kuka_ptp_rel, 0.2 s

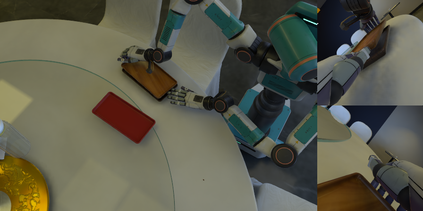R joints 17 128 -57 119 -152 57 -34, 318 -699 788, 11 -40 -91, 12 -91 41, 0, tips 54 100 78, 23 73 106, 5 65 108, -12 61 103, -30 54 87. L joints 80 -5 -91 104 31 -45 42, 347 -349 745, 9 -39 -92, -15 90 -40, 27, tips 56 -104 74, 27 -141 91, 4 -150 96, -17 -141 93, -40 -120 81. Torso joints 194. Camera 981 -50 2049, -38 -27 -89, -54 84 -3

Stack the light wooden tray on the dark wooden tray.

R: PTP_REL {A1 -0.10, A2 -0.21, A3 0.00, A4 -0.12, A5 -0.29, A6 -0.28, A7 -0.18}
L: PTP_REL {A1 -0.64, A2 0.00, A3 -0.07, A4 0.45, A5 -1.11, A6 -0.67, A7 0.59}
L: GRIP(29.1)
L: SET_middle({middle_x 1.1, middle_y 0.2, middle_z 1.5})
